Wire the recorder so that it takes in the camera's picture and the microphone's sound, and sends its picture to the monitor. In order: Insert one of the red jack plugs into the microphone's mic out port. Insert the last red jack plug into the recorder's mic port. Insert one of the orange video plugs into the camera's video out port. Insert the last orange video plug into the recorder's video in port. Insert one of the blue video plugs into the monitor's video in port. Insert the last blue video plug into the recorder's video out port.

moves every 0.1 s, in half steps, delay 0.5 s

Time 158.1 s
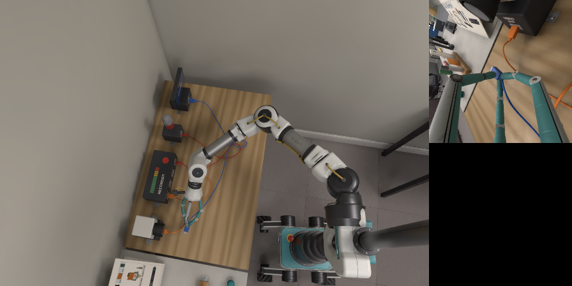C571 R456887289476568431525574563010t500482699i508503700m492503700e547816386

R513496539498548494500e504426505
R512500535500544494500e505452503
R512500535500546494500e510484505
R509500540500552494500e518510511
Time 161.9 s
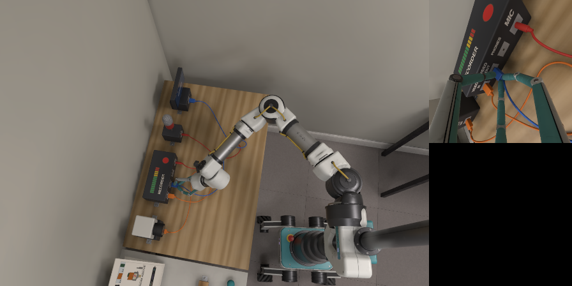C571 R442891332432573505571568482012t500482699i507507700m492507700e548803388

R479490503
R477490504
R477490504
R477492504i494490497m505490497
Ri494489497m506490497e493496495
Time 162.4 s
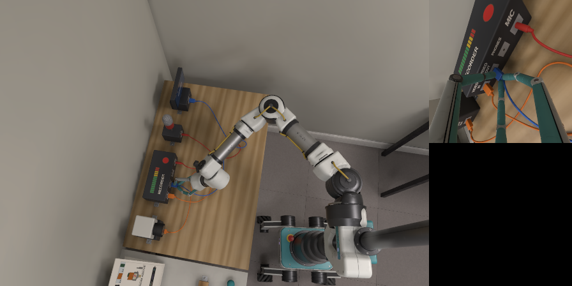C571 R442891332432573505571568482013t500482699i507508700m493508701e547803388

hold
Rm506489498
hold
hold
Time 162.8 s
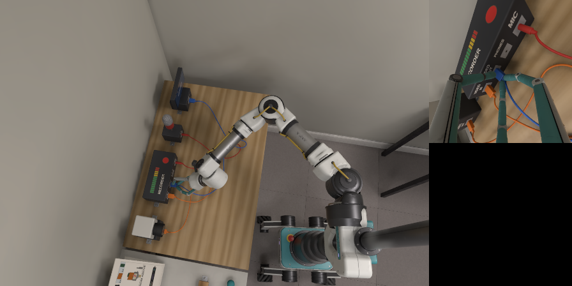C571 R440891332432574505572567482017t500482699i508511700m493512701e547803387

R489498502
R497502500
R503506497
R510508496
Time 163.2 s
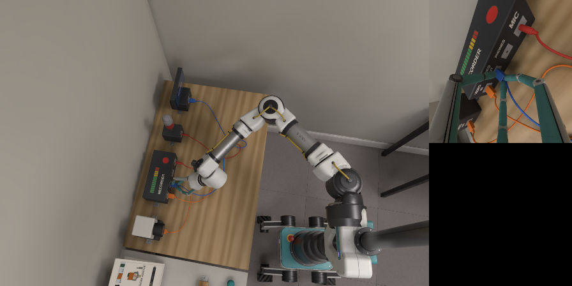C571 R440891332433574505572567482018t500482699i508512700m493513701e546802387

R510506496i494493497m506494498
R510502496i494497498m505498499
R509500498i494500499m505501499
Ri496501499m504502499
hold
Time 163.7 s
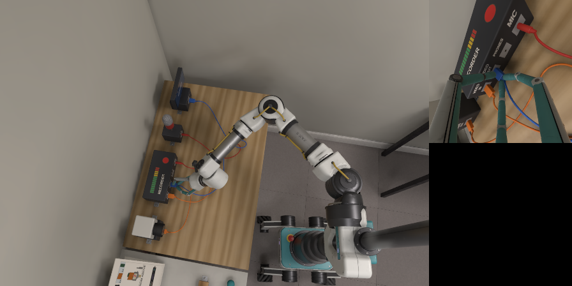C571 R441892332432573505571568482012t500482699i508506700m493506701e547803387

Ri497502499
hold
R506498498t500502500i506505500m494504499
R507494496t500497500i513509500m487508498
